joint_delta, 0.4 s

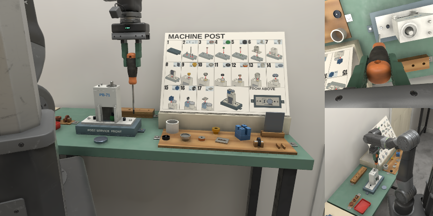R joints 48 11 95 -1 76 -9, 249 -315 229, -3 1 -100, 63 78 -1, 31. Torso joints 384. Camera -490 -96 303, 88 -39 -28, -40 -91 -1

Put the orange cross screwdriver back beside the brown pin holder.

R453597407438546178492
